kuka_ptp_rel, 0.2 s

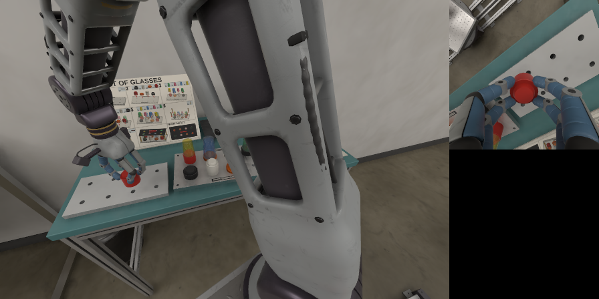R joints -27 19 110 0 51 -14, 738 226 95, 0 0 -100, 75 66 0, 27, tips 19 -21 145, 18 22 145, -18 21 145, -18 -21 145. Torso joints 369. Base. Camera 300 147 467, 66 -39 -64, -51 -86 0

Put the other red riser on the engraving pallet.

PTP_REL {A1 3.73, A2 -4.15, A3 3.01, A4 -0.01, A5 1.15, A6 -3.73}
GRIP(11.9)
SET_thumb({thumb_x 0.0, thumb_y -1.1, thumb_z 0.5})
